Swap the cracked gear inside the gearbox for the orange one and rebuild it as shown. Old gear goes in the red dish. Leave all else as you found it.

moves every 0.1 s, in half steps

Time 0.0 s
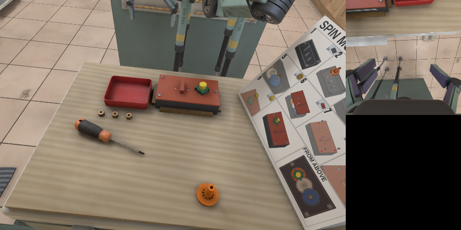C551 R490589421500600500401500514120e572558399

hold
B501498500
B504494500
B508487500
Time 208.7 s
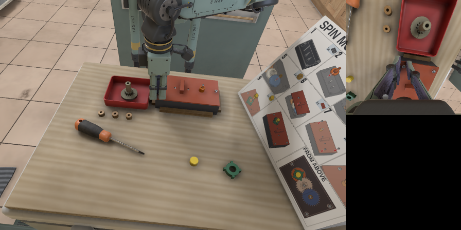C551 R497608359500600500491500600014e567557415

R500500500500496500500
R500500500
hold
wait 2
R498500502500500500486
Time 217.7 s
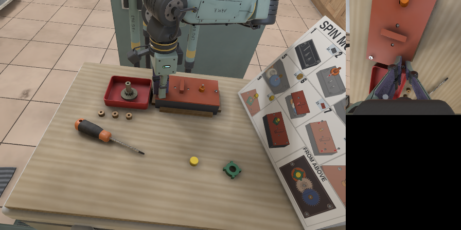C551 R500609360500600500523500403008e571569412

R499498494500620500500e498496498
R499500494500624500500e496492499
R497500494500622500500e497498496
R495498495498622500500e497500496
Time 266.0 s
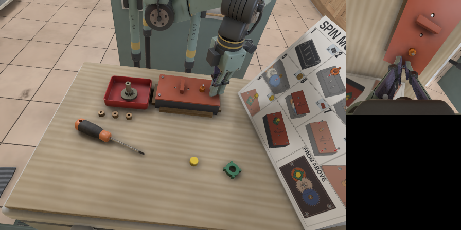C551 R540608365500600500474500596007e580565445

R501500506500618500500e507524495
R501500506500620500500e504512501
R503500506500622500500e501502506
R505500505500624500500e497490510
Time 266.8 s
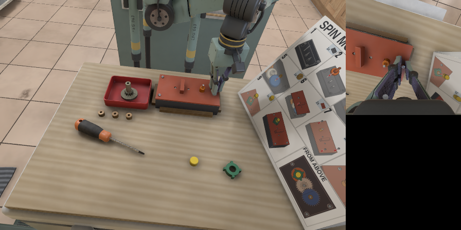C551 R541608367500600500600500506008e581569445

R508500499500622500500e497488506
R508500497500624500500e500500500
R505500495500620498500e500500500
R505500495498624500500e500500498
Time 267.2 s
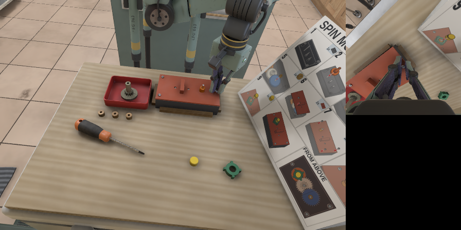C551 R542608367500600500567500426008e581569445

R503500494498624500500e500500498
R503500494500624500500e500498498
R501500494500624498500e499500494
R499500494500622500500e497494496
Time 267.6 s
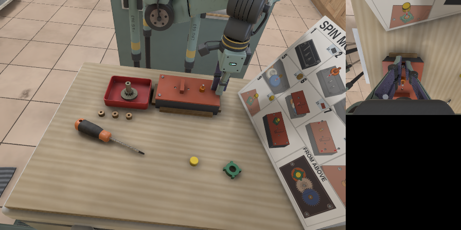C551 R543608365500600500483500401008e581569445

R499500494500622500500e499500494
R497500494500622500500e499496496
R495500495500620500500e500496498
R496500497498622500500e497496496
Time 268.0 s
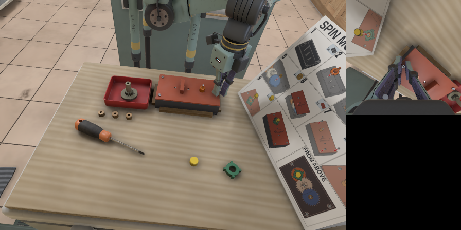C551 R542608364500600500413500451008e581568443

R494500499500622500500
R494500499500616500510
R496500499500572500506
hold
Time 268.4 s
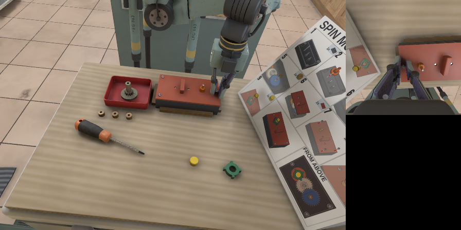C551 R541608364500600500401500516014e582573440

R500500500500504500500
R502500500500492500500
R504500499500450500500e496476513
R504500501500404500500
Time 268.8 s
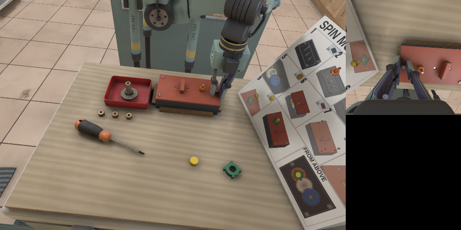C551 R542608364500600500400500492014e581572441

R506500503500380500500
R504500503500378500500e485450526
R504500503500380500500
R505498505500376500500e492476517
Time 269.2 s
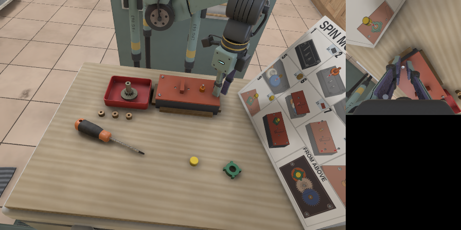C551 R542608365501600501443501418014e578561446

R503498506498376500500e500498512
R503500506498376500500e501502510
R501500506500376500500e503506506
R499500506500380500500e501500504
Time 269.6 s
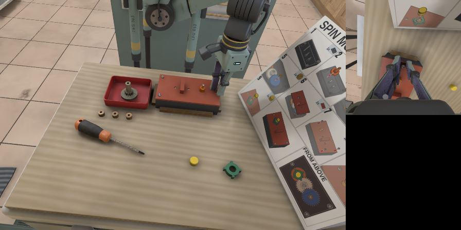C551 R543608366500600500531500405014e578561448

R497502506500378500500e501500504
R495500505500378500500e502504500
R494500503500378500500e500498502
R494500503500380500500e498496502
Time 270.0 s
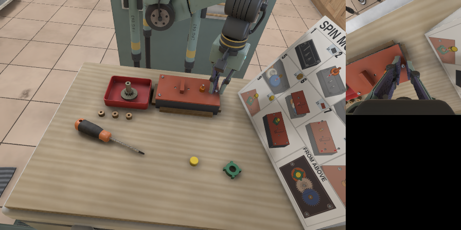C551 R542608367500600500593500464014e578561448

R494500503500378500500e502504500
R494500501500378500500e502504498
R494500497500378500500e501502496
R494500497500378500500e499500494
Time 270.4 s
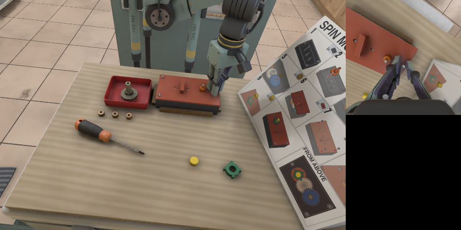C551 R540608367500600500587500550014e578561448

R496500497500378500500e497496496
R497500494500376500500e499500494
R497500494500380500500e499498494
R497500494500378500500e499496494
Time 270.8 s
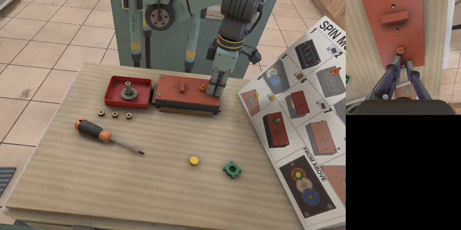C551 R540608366500600500514500599014e578560447

R499500494500378500500e501504494
R501500494500386500500e498496498
R501500496500428500500
hold
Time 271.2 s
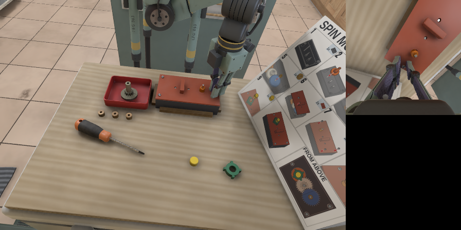C551 R540608365500600500450500587014e577559446

R500500500500496500500
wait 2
R500500502
R502500502500500500486
hold
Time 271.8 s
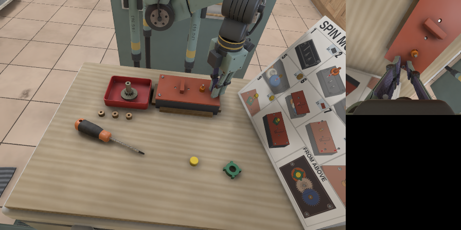C551 R540608365500600500450500587013e577559446

hold
hold
hold
hold
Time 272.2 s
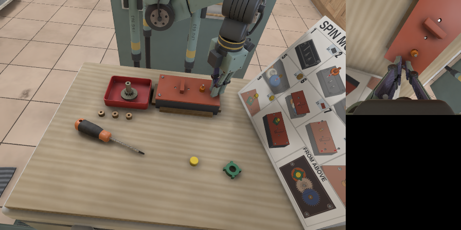C551 R540608365500600500450500587008e577559446

R500500500500508500500
R498500502500550500500
R499500504500596500500
R499500506500620500500
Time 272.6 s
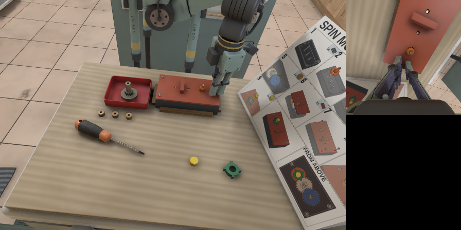C551 R540608365500600500472500596008e579563445

R501500506500622500500e513538492
R503500506500622500500e508524497
R503500506500624500500e503504506
R504500503500622500500e503504506
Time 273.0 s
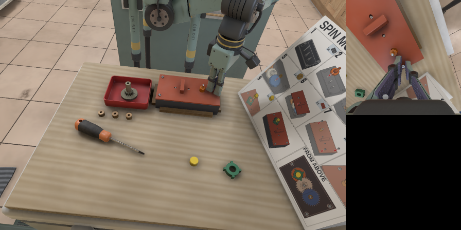C551 R540608367500600500567500574008e581568445

R504500503500620500500e501500506
R506500503500622500500e501502506
R506500501500624500500e500502502
R508500499500622500500e498496502
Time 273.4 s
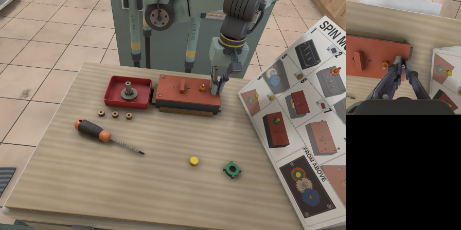C551 R541608367500600500600500505008e581569446

R508500499500622500500e498496502
R508500497500622500500e498496500
R505500495500620500500e498494498
R505500495500622498500e499500494
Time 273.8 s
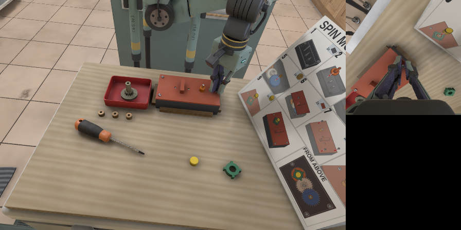C551 R542608367499600500566500425008e581568446

R503500494500622498500e499496496
R503500494500622500500e499500492
R501500494500620500500e497494496
R499500494498622500500e497496496
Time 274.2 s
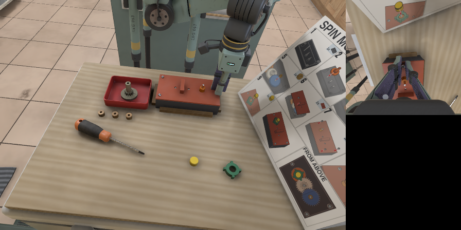C551 R543608366500600500472500404008e581568445

R499500494498622500500e499500494
R497500494500622500500e501504492
R497500494500624498500e501504492
R496500497498624500500
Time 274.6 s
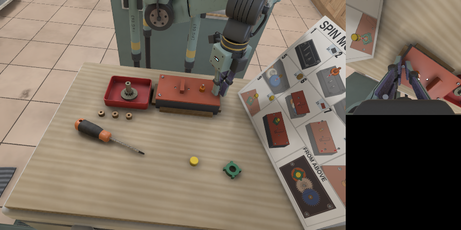C551 R542608365500600501407500463008e581568443

R496500497498612500510e501508496
R498500498500574500506e496488503
R500500498500526500500
hold
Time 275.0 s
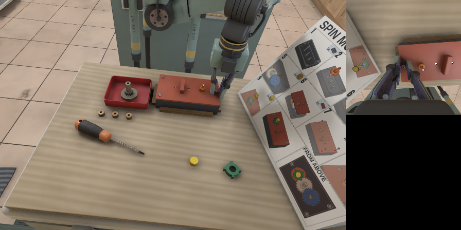C551 R541608364500600500401500516014e581569442

R500500500500492500500
R502500502500450500500
R504500501500404500500
R506500501500382500500e483448524
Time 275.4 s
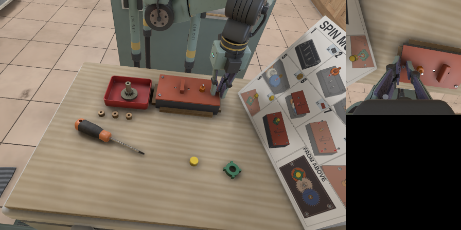C551 R542608364500600500402500481014e580565444

R506500501500378500500e490470517
R504500503500378500500e496486513
R505500505500380500500e501500508
R503500506500378500500e501500508
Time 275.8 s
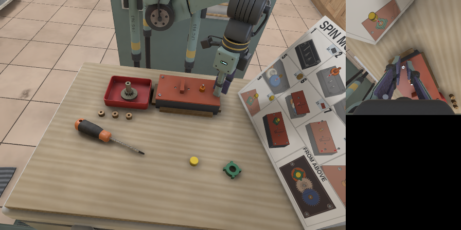C551 R543608365500600500444500417014e578561447

R501500506500378500500e501500508
R499500506500378500500e503506504
R499500506500378500500e501502506
R497500506500378500500e499498506
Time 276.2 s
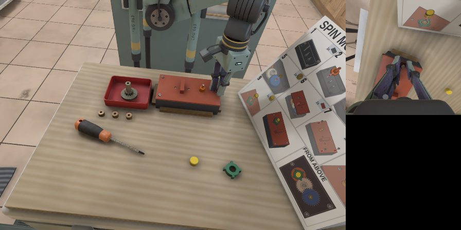C551 R543609366500600500540500408014e578561448

R497500506500378500500e501500506
R495500505500376500500e500498502
R494500503500378500500e500500498
R494500501500378500500e501506494
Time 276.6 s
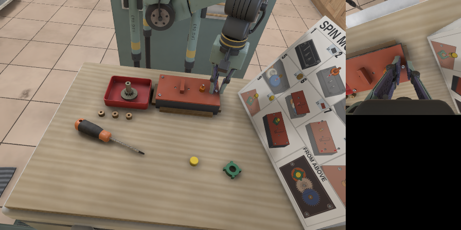C551 R542608367500600500597500475014e578561449

R494500499500378500500e497496496
R494500499500376500500e499498496
R494500499500378500500e501504494
R495502495500378502500e497496494
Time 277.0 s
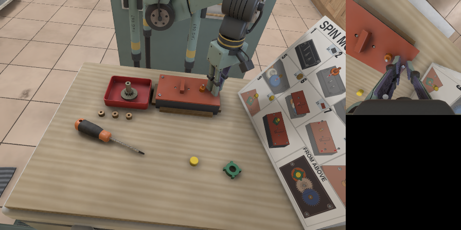C551 R540608367500600500580500560014e578561448

R497502494500380500500e499498494
R497500494500378500500e501502492
R497500494500378500500e499500492
R499500492500376500500e501506492
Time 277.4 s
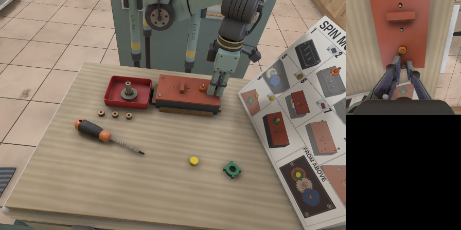C551 R540609366500600500502500600014e578560447

R501500494500388500500e497496496
R501500496500428500500
hold
R500500500500496500500
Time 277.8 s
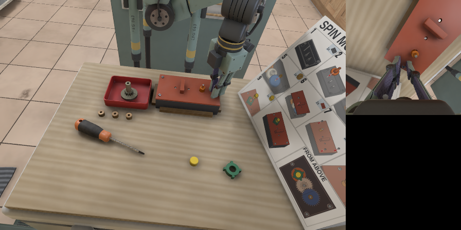C551 R540609365500600500451500587014e577559446

hold
R500500500500500500486
hold
hold
R502500500
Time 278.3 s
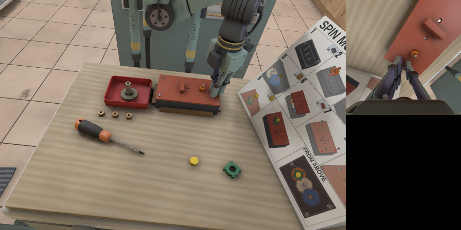C551 R540609365500600500450500587009e577559446

hold
hold
R502500500500508500500
R500500502500550500500
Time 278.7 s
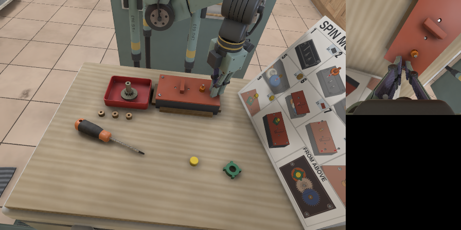C551 R540609365500600500451500587008e578559446

R501500504500596500500
R501500506500618500500
R503500506500622500500e512532496
R505500505500624500500e508522501
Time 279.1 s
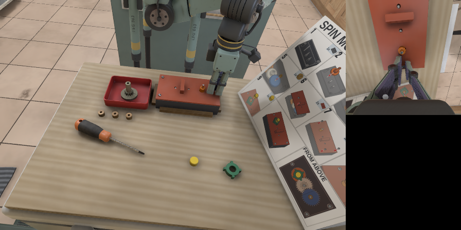C551 R540609366500600500527500596008e580567444

R505500505500624500500e503504506
R506500503500622500500e503506504
R506500503500622500500e503506506
R508500501500622500500e501502504
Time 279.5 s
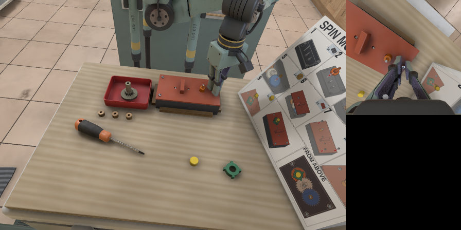C551 R541609367500600500592500539008e581569445

R508500499500624500500e501500504
R508500499498622500500e497490506
R508500497498622500500e498496502
R505500495500622500500e500498500
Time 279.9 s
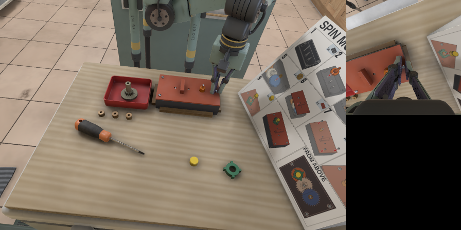C551 R542609367500600500592500461008e581569446

R505500495500620500500e500498498
R503500494498620500500e501506496
R503500494498622500500e500500498
R501500494500622500500e499500494
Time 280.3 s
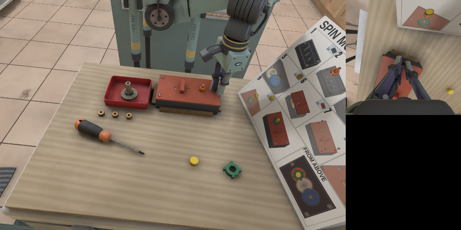C551 R543609366499600500517500401008e581569445

R499500494500622498500e497494496
R499500494498622500500e497494496
R497500494498622500500e499498496
R495500495500622500500e500496498
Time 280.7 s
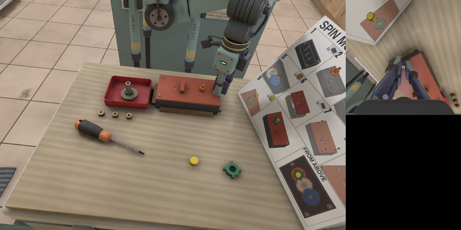C551 R542609365500600500433500426008e581568444

R496500497500622500500e501506492
R496500499500620500500e505520489
R496500499500614500510e501506496
R498500500500572500506
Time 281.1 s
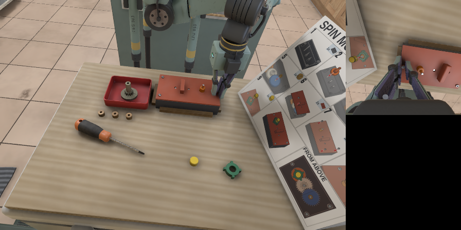C551 R541609364500600500400500503008e581570442

R500500500500530500500
hold
R500500500500492500500
R502500500500450500500e494474513
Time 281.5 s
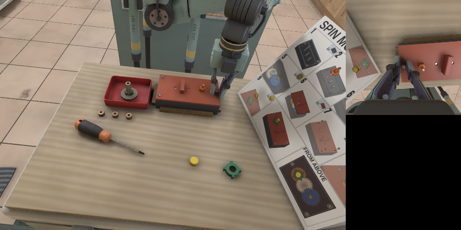C551 R541609364500600500401500514014e581570442

R504500501500404500500
R506500501500380500500
R506500501500378500500e490468517
R504500503500376500500e493482511
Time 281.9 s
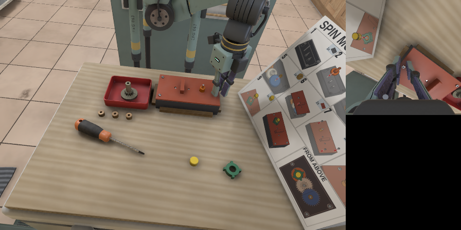C551 R542609365500600500420500440014e578561446

R503500506500380500500e501502508
R503500506500378500500e503506508
R503500506500376500500e501500508
R501500506500378500500e501500506
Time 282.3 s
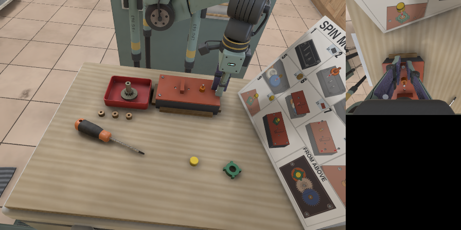C551 R543609366500600500496500400014e578561448

R499500506500378500500e501500506
R497500506500380500500e501502504
R495500505500376500500e501500504
R494500503500376500500e498498502
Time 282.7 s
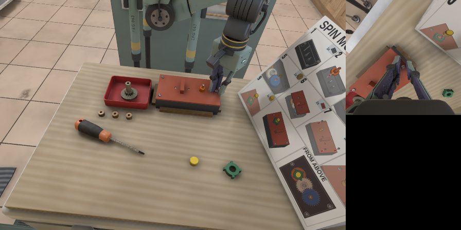C551 R542609367500600500576500435014e578561449

R494500503500378500500e500500500
R494500503500376500500e500500500
R494500499500378500500e498494498
R494502499500376500500e499502494
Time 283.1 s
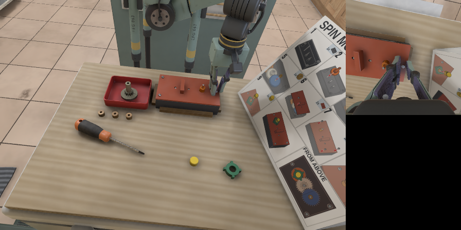C551 R541609367500600500598500519014e578560449

R494500497500378500500e503508492
R496500497500376502500e499498494
R497500494500376502500e499498494
R497500494500378500500e501504492
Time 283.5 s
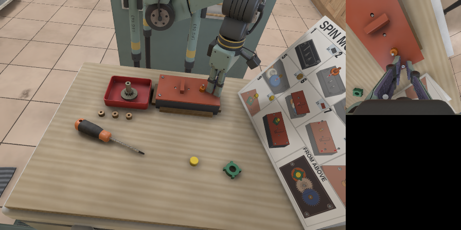C551 R540609367500600500546500589014e578560448

R497500494500378500500e499500492
R499500494500376500500e499500494
R501500494500384500500e496492497
R501500496500428500500
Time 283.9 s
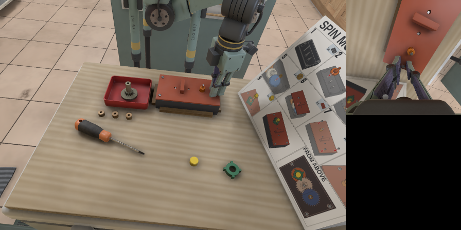C551 R540609365500600500461500592014e578560447

R502500498500474500500
hold
hold
R498500500
